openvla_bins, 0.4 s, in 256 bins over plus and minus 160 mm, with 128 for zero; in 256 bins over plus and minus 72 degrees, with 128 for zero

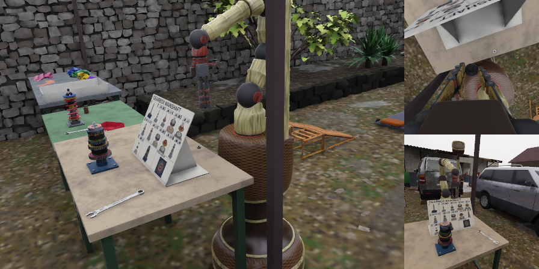R 6 -145 1512, 8 93 35, -23 -32 92, 34. Base. Camera 670, -7 -93 -35

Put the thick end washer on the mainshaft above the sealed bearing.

88 81 111 128 128 128 2 128 128 128
